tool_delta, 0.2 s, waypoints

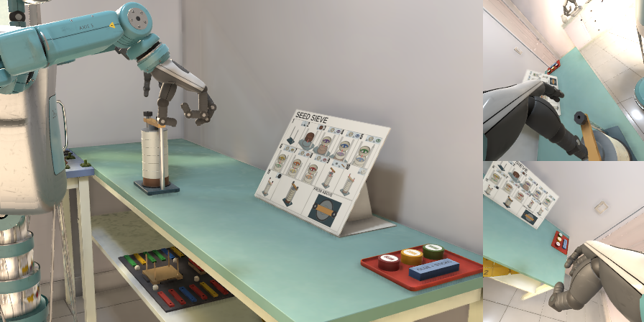R -107 174 1098, 0 100 0, 97 0 25, 21, tips 16 21 106, 17 72 107, 6 44 74. L -277 184 1857, 0 100 0, -70 0 72, 96, tips 15 12 123, 24 -106 124, 7 -106 125. Base. Camera 1273, 0 21 98, 100 0 0

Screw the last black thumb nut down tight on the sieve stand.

R500500500500500500501t500499501i499500500m500500500 L500506495500500486500t500500500i500500500m500500500 B500500500
